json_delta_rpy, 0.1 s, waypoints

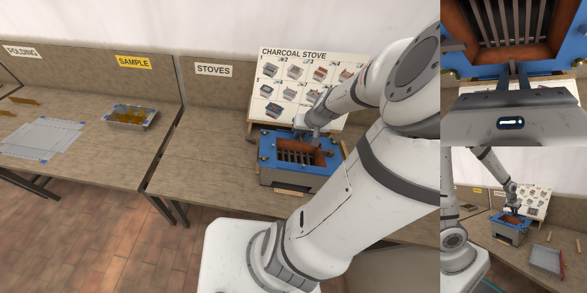R 480 -116 179, 35 -3 -94, 9 100 0, 19. Base. Camera -2 158 674, 62 6 -78, 10 -100 0

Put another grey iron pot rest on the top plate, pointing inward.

{"arm": {"position": {"x": 0.2, "y": 0.2, "z": -0.7}, "rotation": {"roll": 0.1, "pitch": 0.1, "yaw": 0.0}, "grip": 0.28}, "base": {"forward": 0.2, "left": 0.0, "turn_left": 0.0}}
